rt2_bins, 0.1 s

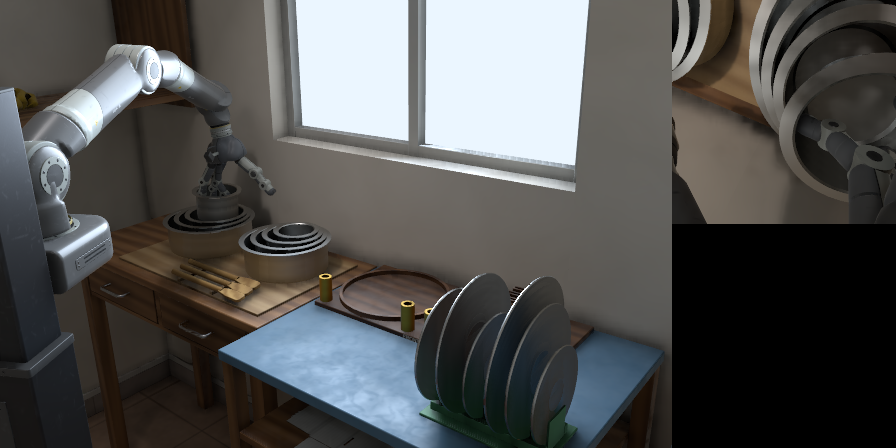R 789 -95 150, -2 -18 -98, 18 97 -18, 110, tips 0 -112 163, 30 105 169, 0 21 175, -30 106 169. Base. Camera -953 -818 721, 91 23 -34, 23 -97 -4

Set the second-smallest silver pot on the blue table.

0 123 125 139 129 129 127 95 128 128 128 128 128 128 128 128 128 128 128 128 128 128 128
